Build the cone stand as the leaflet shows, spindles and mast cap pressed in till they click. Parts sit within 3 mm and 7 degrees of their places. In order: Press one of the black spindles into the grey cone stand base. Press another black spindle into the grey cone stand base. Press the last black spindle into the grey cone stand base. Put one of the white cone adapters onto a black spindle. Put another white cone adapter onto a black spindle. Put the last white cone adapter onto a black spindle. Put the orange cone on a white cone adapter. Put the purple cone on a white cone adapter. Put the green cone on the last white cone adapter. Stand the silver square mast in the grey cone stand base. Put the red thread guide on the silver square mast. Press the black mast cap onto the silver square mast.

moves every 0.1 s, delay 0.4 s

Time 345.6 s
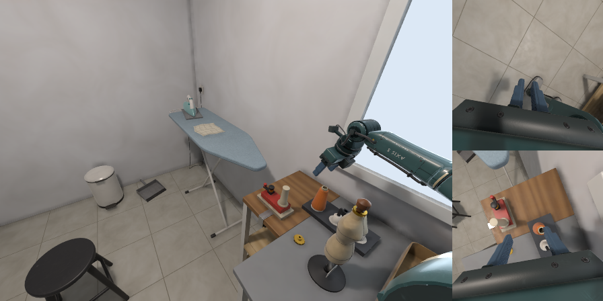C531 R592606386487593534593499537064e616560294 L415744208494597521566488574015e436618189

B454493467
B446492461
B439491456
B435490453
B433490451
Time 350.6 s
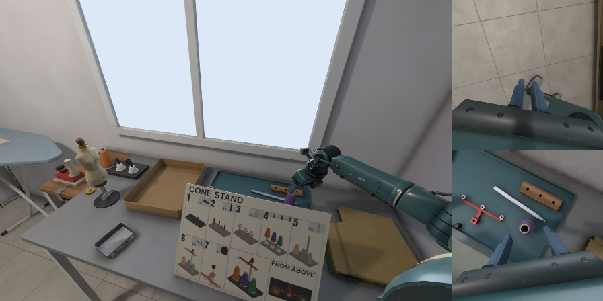C531 R572630386486594531592500540064e608572299 L415744208494597521566488574015e436618189

hold
hold
R499499501
hold
R499500501
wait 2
R500508501
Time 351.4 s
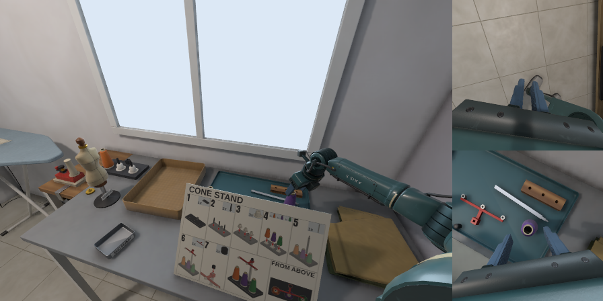C531 R570631386486594531592500540064e607573299 L415744208494597521566488574015e436618189

R500517502
R500524503
R500525504500499499500
R499521503
R499516502
R500508501
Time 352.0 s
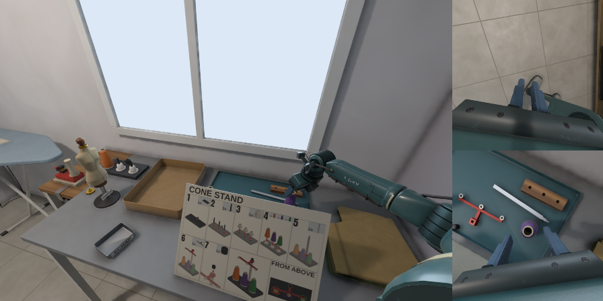C531 R570635386486594531592500540064e606574300 L415744208494597521566488574015e436618189

hold
R500500500
R500500500500500500495
hold
R500500500500500500495
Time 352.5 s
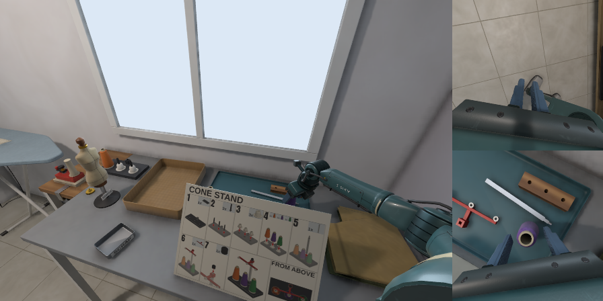C531 R570644388486594531591500541064e602578301 L415744208494597521566488574015e436618189

R500500500500500500495
R500500500500500500495
R500500500500500500495
R500500500500500500495
R500500500500500500495
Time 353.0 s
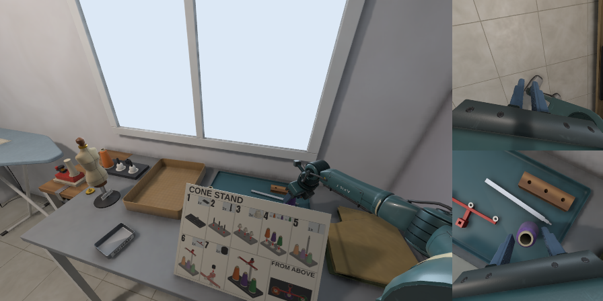C531 R570644388486594531591500541054e602578301 L415744208494597521566488574015e436618189

R500500500500500500495
R500500500500500500495
R500500500500500500495
hold
R500500500500500500495
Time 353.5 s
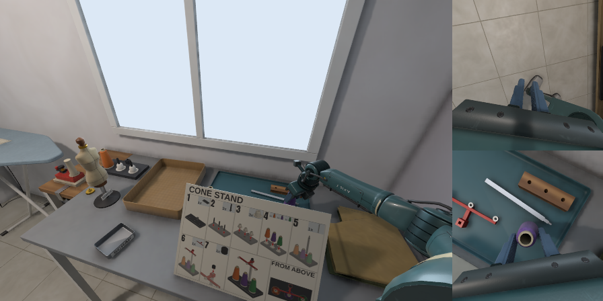C531 R570644388486594531591500541041e602578301 L415744208494597521566488574015e436618189

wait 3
R500491500
R502481501500501500500
R510469503500504500500
R519462504500508501500
R529457506500512501500
R535458508500514500500
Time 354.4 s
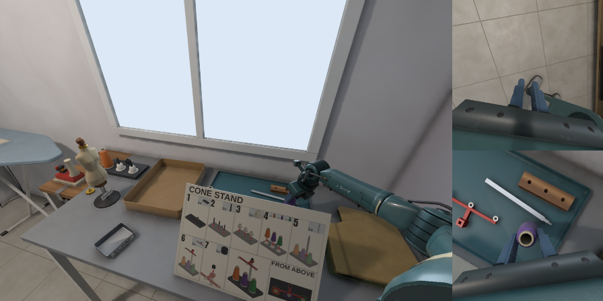C531 R570643388487594531591500541039e603578301 L415744208494597521566488574015e436618189

R534462508500513500500
R530467507500512500500
R521476504500508500500
R514484503501505500500
R507492502
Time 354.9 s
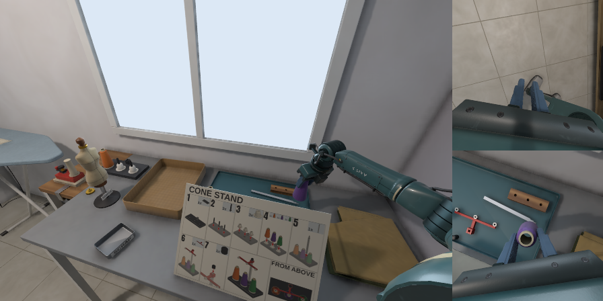C531 R581624390491594533597500526039e608570300 L415744208494597521566488574015e436618189

hold
hold
hold
hold
hold
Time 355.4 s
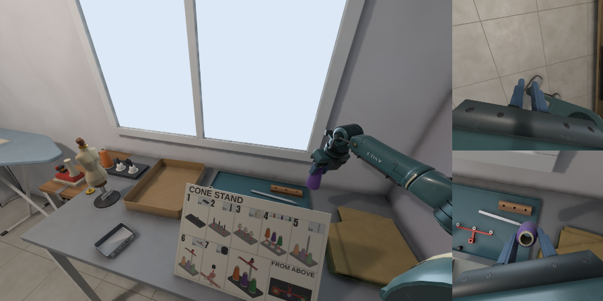C531 R591612393495594534599500513039e610565300 L415744208494597521566488574015e436618189

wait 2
B502502502
B506506506
R499500500 B512511511
B518517517
B524524524
B529529529
B532533532
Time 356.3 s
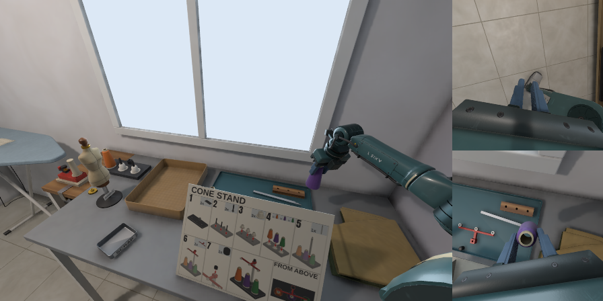C531 R591613393495594534599500513039e610565299 L415744208494597522566488574015e437618189

R499500500 B535535535
B536537537
B537537538
B537537537
B536536536
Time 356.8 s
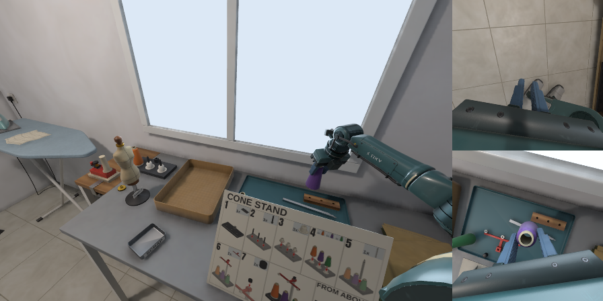C531 R591613392495594534599500513039e613565297 L415744208494597521566488574015e438618188

B533533533
B529529529
B525525525
B520520520
B514514515
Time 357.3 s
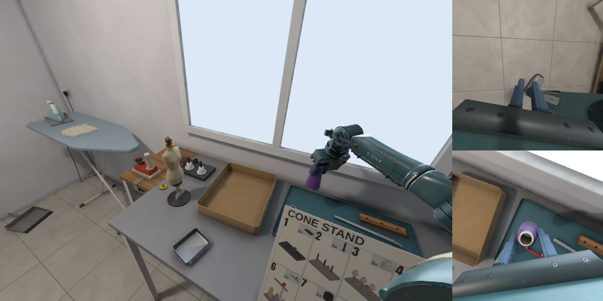C531 R591613392495594534599500513039e613565297 L415744207494598521566488574015e438618188

B508508509
B505503504
B510503507
B521507515
B533512524
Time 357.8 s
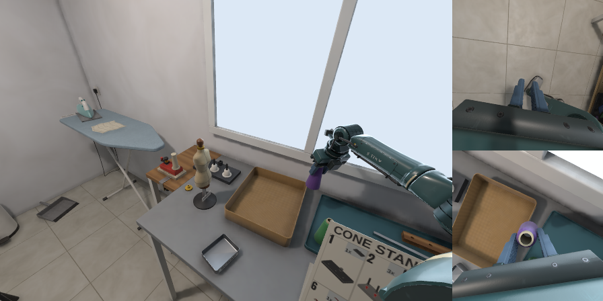C531 R591613392496594534599500513039e611565299 L415744207494598521566488574015e437618188

B545517532
B553520538
B558522543
B561523545
B561523545
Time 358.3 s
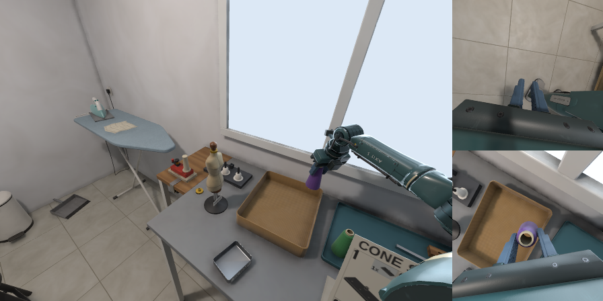C531 R591613393495594534599500513039e612565297 L415744208494597522566488574015e437618188

B559522543
B554520540
B547518535
B537514528
B527510520
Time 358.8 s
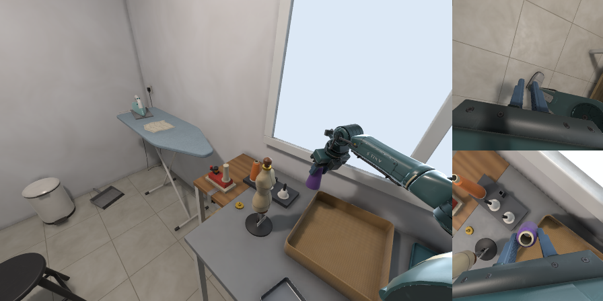C531 R591613392495594534599500513039e613565295 L415744207494597521566488574015e438618187

B515505511
hold
hold
hold
hold
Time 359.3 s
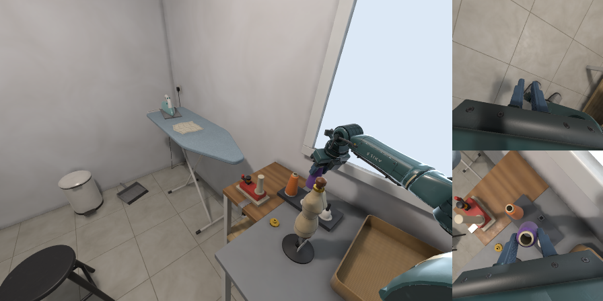C531 R591613392496594534599500513039e611565298 L415744207494598521566488574015e437618188

hold
hold
hold
R501507499
R503516499
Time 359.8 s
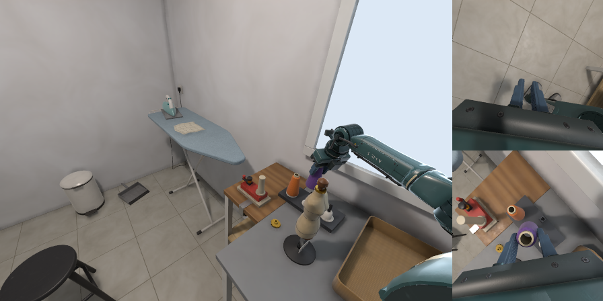C531 R591613392495594534599500513039e610565300 L415744207494598521566488574015e437618189

R504526498
R504529498500500499500
R502527499
R501522500
R500519500
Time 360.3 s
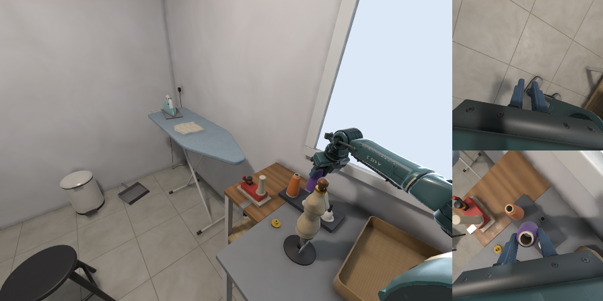C531 R592617392495594534599500513039e610566299 L415744208494597521566488574015e436618189

R500519499
R500518499
R500516500
R500512501
R500510500
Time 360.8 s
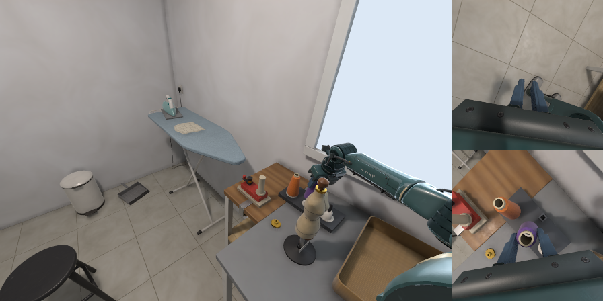C531 R593630392496594534599499513039e608570299 L415744208494597521566488574015e436618189

R500508499
R500505500
R500502500
hold
hold
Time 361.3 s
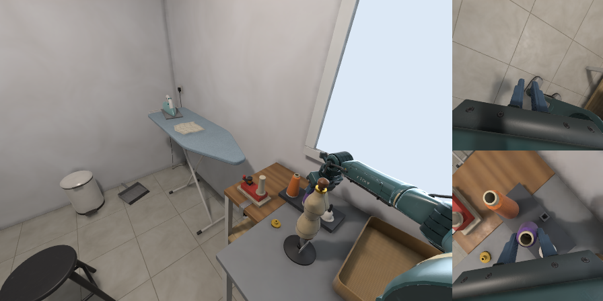C531 R593637392496594534599499513039e607573299 L415744208494597521566488574015e436618189

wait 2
R501500499
R502500499
hold
R501500499499500499500
hold
R501500500499500499519
